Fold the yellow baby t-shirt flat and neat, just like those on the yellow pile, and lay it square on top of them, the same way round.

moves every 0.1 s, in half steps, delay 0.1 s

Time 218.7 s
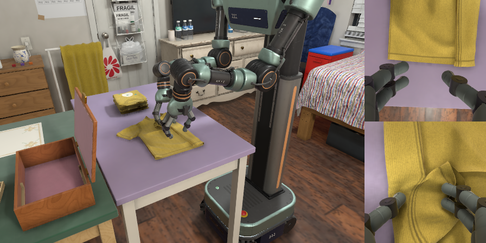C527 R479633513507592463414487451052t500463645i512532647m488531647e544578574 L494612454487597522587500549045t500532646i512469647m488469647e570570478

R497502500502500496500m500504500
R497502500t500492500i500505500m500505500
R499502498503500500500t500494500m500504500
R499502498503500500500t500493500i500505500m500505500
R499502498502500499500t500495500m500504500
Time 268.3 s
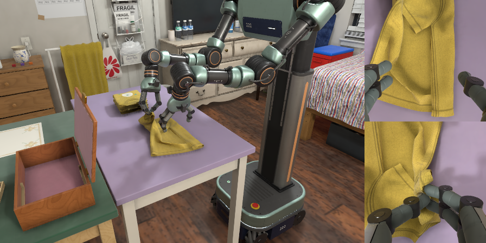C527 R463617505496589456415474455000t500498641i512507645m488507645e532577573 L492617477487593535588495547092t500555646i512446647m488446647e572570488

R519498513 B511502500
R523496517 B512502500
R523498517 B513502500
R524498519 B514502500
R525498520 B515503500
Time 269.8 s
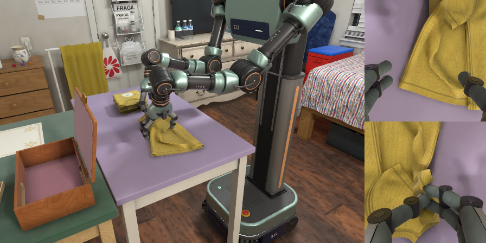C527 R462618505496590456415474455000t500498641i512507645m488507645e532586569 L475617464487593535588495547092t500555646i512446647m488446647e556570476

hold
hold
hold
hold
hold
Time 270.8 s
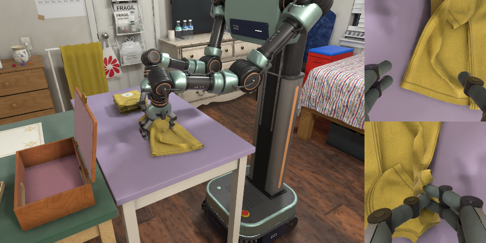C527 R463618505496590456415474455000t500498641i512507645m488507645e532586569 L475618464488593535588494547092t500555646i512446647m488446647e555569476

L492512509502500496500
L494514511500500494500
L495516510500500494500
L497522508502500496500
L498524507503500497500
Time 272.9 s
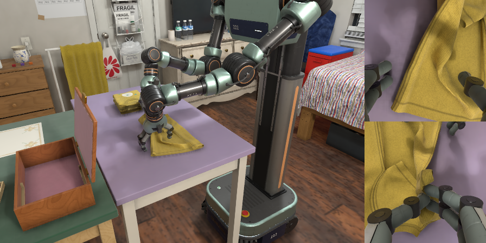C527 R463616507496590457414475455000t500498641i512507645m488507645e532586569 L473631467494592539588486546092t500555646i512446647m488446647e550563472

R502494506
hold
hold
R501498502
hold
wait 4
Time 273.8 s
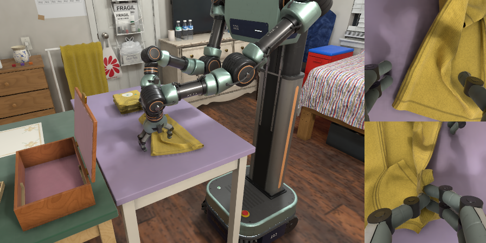C527 R463615508497590458414476455000t500498641i512507645m488507645e531586570 L473631467494592539588486546092t500555646i512446647m488446647e550563472

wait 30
L502496509503500500500t500499500i500501500m500501500
L500496516504498499500t500497500i500499500m500501500
L502496517506498498500t500494500i500502500m500503500
L502496517506500498500t500498500i500503500
L503496516507500499500t500496500i500504500m500504500
L505496515507498499500t500489500i500509500m500510500
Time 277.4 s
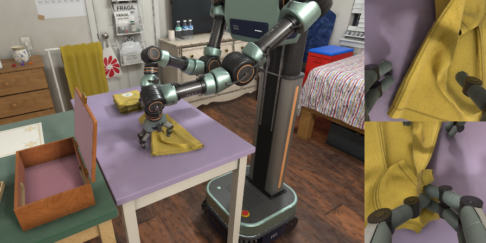C527 R463615508497590458414476455000t500498641i512507645m488507645e531586570 L472631471495590543587482546086t500551646i512448647m488448647e549562472

L506496513506498498500t500499500i500502500m500503500
L506496513506500498500t500492500i500508500m500509500
L508496512506500498500t500504500i500499500m500498500
L509496511507500496500t500501500i500501500m500499500
L511496509506500495500m500498500
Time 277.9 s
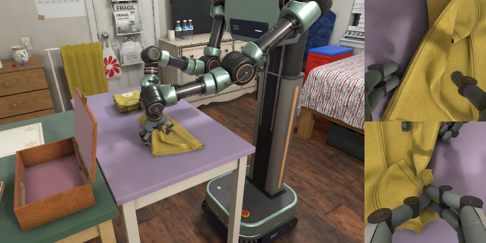C527 R463615508497590458414476455000t500498641i512507645m488507645e531586570 L473631475497587549586478545074t500546646i512454647m488455647e549561472

L512496508506498495500t500499500i500502500m500501500
L513496510506498495500t500496500i500504500m500505500
L513496510505500493500t500497500i500503500m500503500
L512494508505500493500t500495500i500504500m500504500
L511494506503500495500t500486498i500511499m500510499
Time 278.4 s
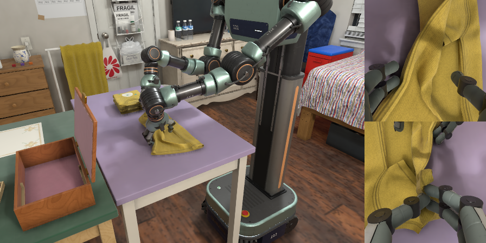C527 R463615508497590458414476455000t500498641i512507645m488507645e531586570 L476630477502584554584470544071t500544646i512456647m488457647e548561472

L514492504502500496500t500499500i500501500m500501500
L513488502502500496500t500490498i500508499m500509499
L510484499499502496500t500502500i500501500m500501500
L510482497t500498500i500503500m500504500
L509484495497502497500t500497500i500503500m500503500
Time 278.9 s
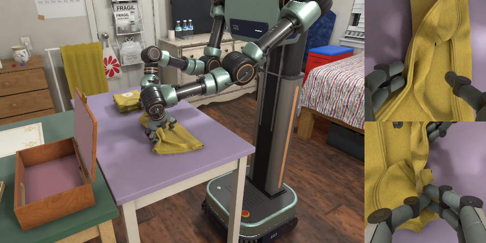C527 R463615508497590458414476455000t500498641i512507645m488507645e531586570 L478628477505584554583466544054t500536645i512464646m488464646e549562472

L510486494495502497500t500498500
L509486492495502497500t500494500i500505500m500504500
L509490492495502497500t500500501i500500501m500500501
Li500501500m500500501
Li500499500
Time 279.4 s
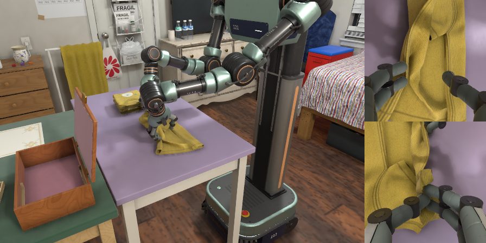C527 R463615508497590458414476455000t500498641i512507645m488507645e531586570 L480625475509586550583466544048t500532645i512467647m488467647e549563473

hold
hold
hold
L502500499498500504500t500497499i500502500m500502499
L502502496497500505500t500492498i500506499m500506498
L502504493497500505500t500498500i500501500m500502500
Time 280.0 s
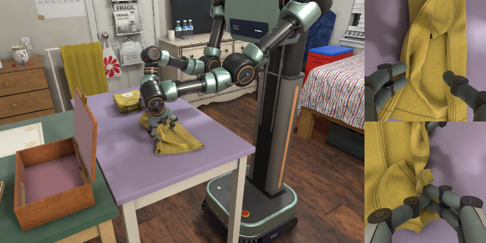C527 R463615508497590458414476455000t500498641i512507645m488507645e531586570 L480625475507587549584468544046t500531645i512468646m488469646e550564473

L502504493495500507500t500491498i500507499m500508499
L502504493495500507500t500499501i500502501m500502501
L502504493495500507500t500497500i500503500m500502500
L501504492495500507500t500489497i500509498m500508498
L501504492495500507500t500496500i500505500m500504500
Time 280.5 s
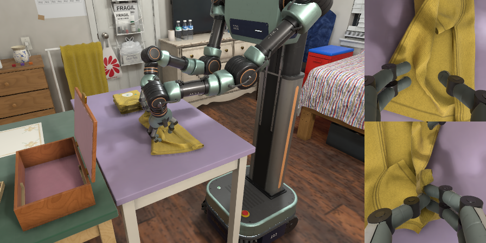C527 R463615508497590458414476455000t500498641i512507645m488507645e531586570 L480627472502589546586475545034t500524644i512474646m488474646e553567474

L502502490497500505500t500498501m500504501
L502504490497500505500t500501502i500502501m500502501
L502504490494502508500t500501501i500501500m500500501
L504504489492502507500t500492498i500506499m500506499
L502504487492500507500t500497500i500503500m500503500
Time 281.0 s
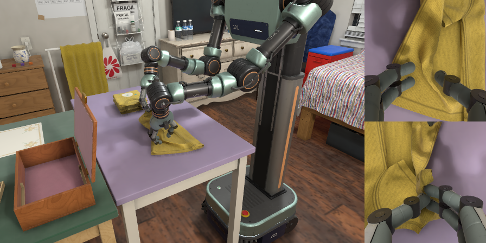C527 R463615508497591458414476455000t500498641i512507645m488507645e531586570 L479629469497591541587482546025t500521645i512479646m488478647e555569475

L504504486494500508500t500496499i500503499m500504499
L504504486494500508500t500489496i500509497m500510497
L502504487492500507500t500500501i500500501m500501500
L505504490492500507500t500495499i500504500m500505499
L503504492494500508500t500505503i500498502m500498502
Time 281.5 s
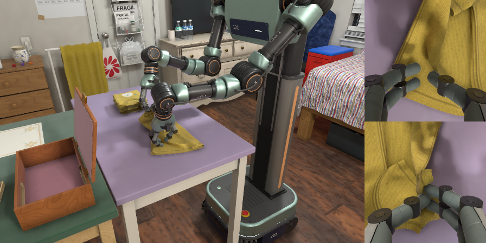C527 R463615508497591458414476455000t500498641i512507645m488507645e531586570 L480630465491593535588491547012t500514644i512484646m488485645e559572476

L503504492494500508500t500497499i500503499m500503499
L503504492495500507500t500495499i500504499m500504499
L505504493495500507500t500502501i500500501m500499501
L506502495495500507500
L503500497
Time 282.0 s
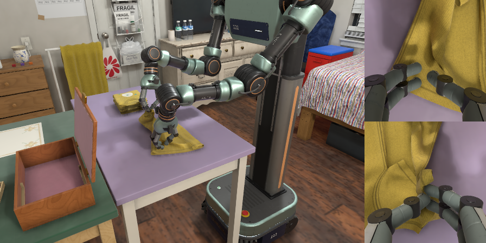C527 R463615508497591458414476455000t500498641i512507645m488507645e531586570 L480632463484594531588499547011t500514645i512486646m488486646e562575478

hold
hold
hold
R503498500502500499500 L503492500500496500500t500502500i500499500m500499500
R502498499500500497500 L503486500500492500500t500503500i500497500m500497500
R502500499502500496500 L502482499500488497500
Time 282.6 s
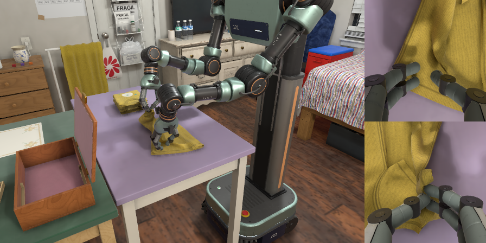C527 R463615508497591458414477455000t500498641i512507645m488507645e531586570 L480631463483594530587500548015t500517645i512485647m488484647e563576478

R502502499502500496500 L500480497502486496500t500503500i500496500m500496500
R500502497500500494500 L499478496502484499500t500503500
R500500497502500493500 L499480496502482499500t500504500i500496500m500496500
R500500497502500493500 L499484496500478494500
R502502496502500493500 L498486494501474492500t500504500i500496500m500497500
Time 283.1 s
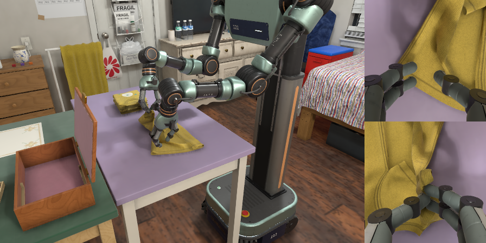C527 R463616507502591459413482454000t500498641i512507645m488507645e528585569 L480626462481594529579497561025t500522645i512480647m488479647e563576479

R500502497502500493500 L496490493501470489500
R500502497502500493500 L496492493502470487500t500503500i500497500m500497500
R502502496502500493500 L495492494501470489500
R502500496500500494500 L496494493501470489500t500502500i500498500m500497500
R502500496502500496500 L496496495501474489500
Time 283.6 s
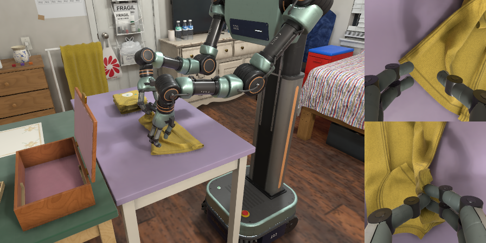C527 R463617506509592461412489454000t500498641i512507645m488507645e524583567 L478624459484596525558489581033t500526645i512476647m488476647e560573478

R502502499502500496500 L498494494499476490500i500498500
R502500499502500496500 L498496494499480493500t500501500
R502500499502500496500 L497498497500484494500
L499496498500492497500
hold
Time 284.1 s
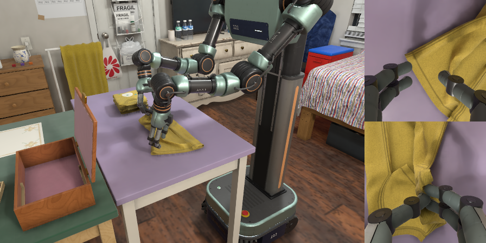C527 R463618505512592463412493454000t500498641i512507645m488507645e523582566 L477624458487597522541485590036t500527646i512474647m488474647e557571477

L503498500
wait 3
L502498499
R503498495 L503498495 B499497500
R505498488 L505498488 B498494500
R507498484 L507498484 B497490500
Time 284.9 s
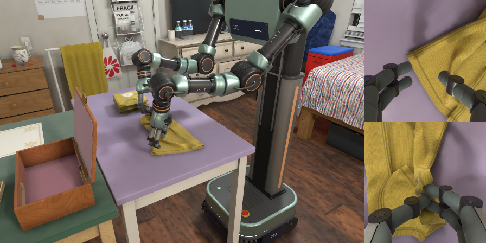C527 R463618505512592463412493454000t500498641i512507645m488507645e523582567 L477624457487597522541485590036t500527646i512474647m488474647e557571477

R507498481 L507496481 B497488500
R507498478 L507496478 B497487500
R506498476 L508498475 B497488500
R506498479 L507498478 B497489500
R507496481 L506498482 B497491500
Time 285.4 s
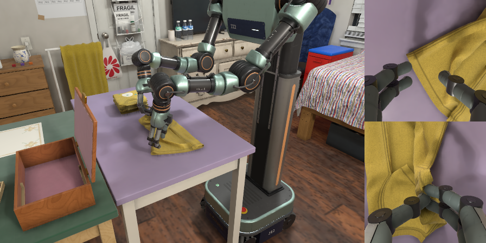C527 R462618505512592463412493454000t500498641i512507645m488507645e522580568 L477624458487597522541485590036t500527646i512474647m488474647e556571479

R505498488 L505498488 B498493500
R503498495 L506498495
R503498497
hold
L502498499
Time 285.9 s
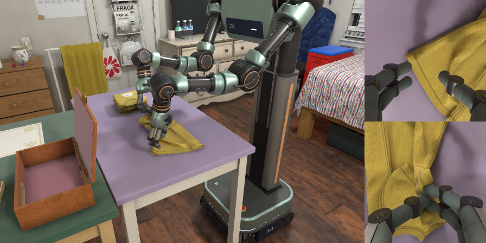C527 R462618505512592462411493454000t500498641i512507645m488507645e522580568 L477624458487597522541485590036t500527646i512474647m488474647e556571480

hold
hold
hold
L500498503499494498500
L498500501496488498500
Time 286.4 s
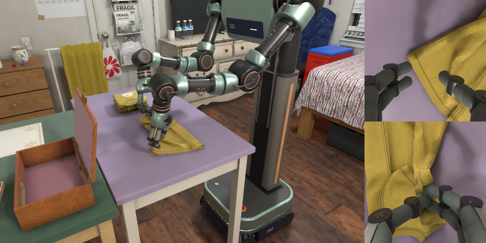C527 R463618505512592462411493454000t500498641i512507645m488507645e522580568 L477624458487597522540485590036t500527646i512474647m488474647e556571480

L496500501495484497500
L495500504493480495500
L493500504492476494500
L493502504492474494500
L493502504492474494500
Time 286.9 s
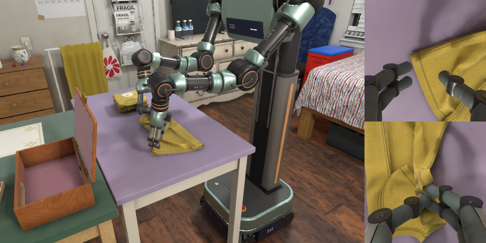C527 R463618505512592463411493454000t500498641i512507645m488507645e522580568 L475625458488598514522489597036t500527646i512474647m488474647e554570483

L493502504492476494500
L493502504492476494500
L493500504493478495500
L495500504493482495500
L497500503495488497500
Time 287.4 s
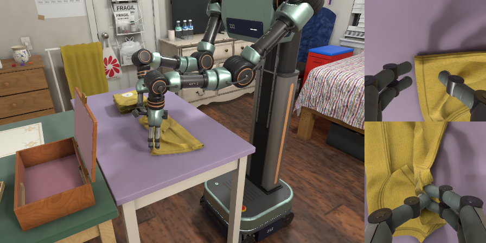C527 R463618505512592463411493454000t500498641i512507645m488507645e522580568 L472626458492600505500495600036t500527646i512474647m488474647e551568486

hold
L503498500500498500500
hold
hold
hold
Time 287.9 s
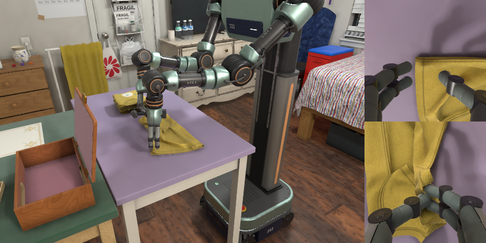C527 R463618505512592462411493454000t500498641i512507645m488507645e522580568 L472626458493600503495496600036t500527646i512474647m488474647e551567486

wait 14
L500502503
L500508506499498498500
L498512507
L498516507497500497500
L498518507
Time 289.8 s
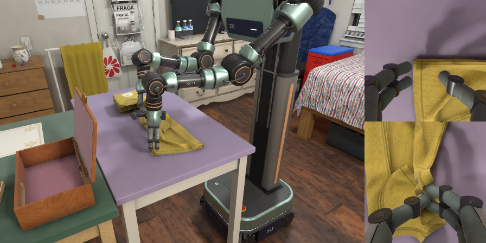C527 R463618505512592462411493454000t500498641i512507645m488507645e522580568 L471629459494600502495498600036t500527646i512474647m488474647e549566486

L497518508497498497500
L497516508
L497516508497500500500
L498514507497500500500
L500510506
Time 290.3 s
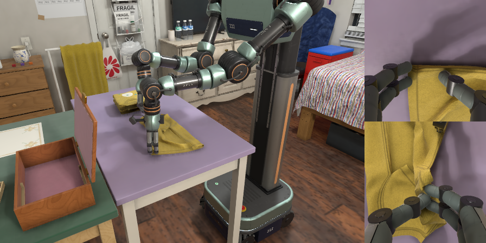C527 R463618505512592462411493454000t500498641i512507645m488507645e522580568 L470634461496600500494500600036t500527646i512474647m488474647e547564486

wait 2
Lm500499500
hold
L503502503t500498500i500502500m500501500
Lt500496499i500504499m500503500
L503502503t500490497i500509497m500508498
Lt500485495i500512496m500512497
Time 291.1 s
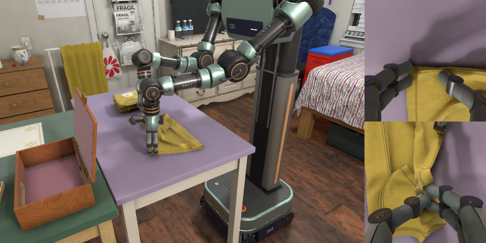C527 R463618505512592462411493454000t500498641i512507645m488507645e522580568 L470635461496600499494500600032t500525645i512476647m488475646e547563486

Rm500482491 Lt500489497i500509498m500509498
Lt500496500i500504500m500504500
hold
Ri500482491 L503498503t500502502i500500501m500500501
Lt500502501i500499501m500499501
Lt500504502i500497502m500497502
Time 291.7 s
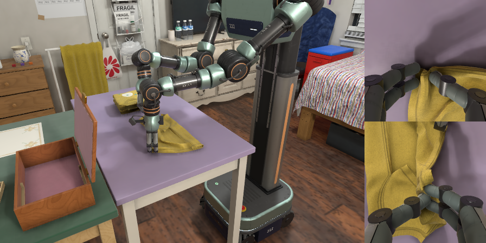C527 R463618505512592462411493454000t500498641i512507645m488507645e522580568 L470635462496600500494500600013t500515643i512485645m488484645e547563486

Lt500505502
L503500503t500505502m500497502
Lt500503501
L503500503t500492498i500507498m500504499
Lt500483493i500513495m500511496
Lt500479491i500517494m500515495
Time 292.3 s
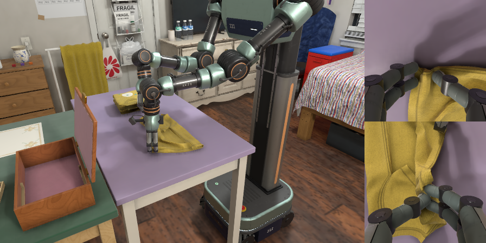C527 R463618505512592462411493454000t500498641i512507645m488507645e522580568 L470635462496600500494500600013t500515644i512485646m488484645e547563487

Lt500482491i500515494m500515495
L504498502t500489495
Lt500488495i500512496m500511496
L503498503i500511496
Li500512495
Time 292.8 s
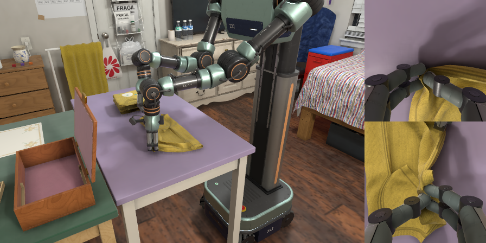C527 R463618505512592462411493454000t500498641i512507645m488507645e522580568 L470635462496600500494500600000t500505641i512492644m488492644e547564487

Lt500485492i500515493m500514494
L503498503t500484491i500516493
Lm500515494
hold
Lt500483490i500516492m500515493
Li500517492
L501500502m500515493
hold
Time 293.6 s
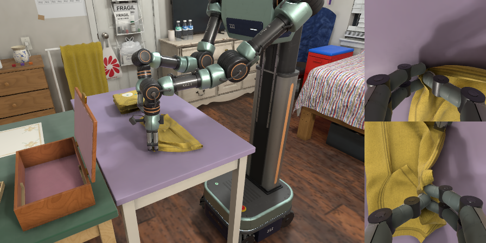C527 R463618505512592462411493454000t500498641i512507645m488507645e522580568 L470635463496600500494500600000t500505641i512493645m488492644e547564487

hold
L504494499501496502500
L506490498504494505500
L506490495505494509500
R504500502498500501500 L508488493505492509500
